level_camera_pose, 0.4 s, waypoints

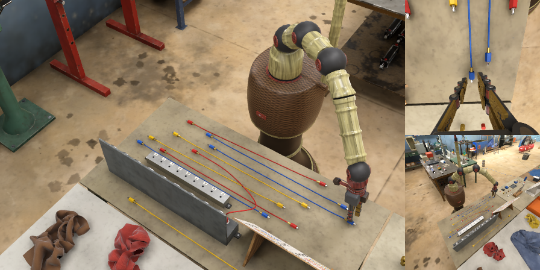R 517 1731 1024, 9 99 -6, 59 0 80, 28. Base. Camera 1792, -4 76 65, 100 6 0
R629933506509599494559500580028 B500500500

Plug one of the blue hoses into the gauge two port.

R626941508509599494560500580028
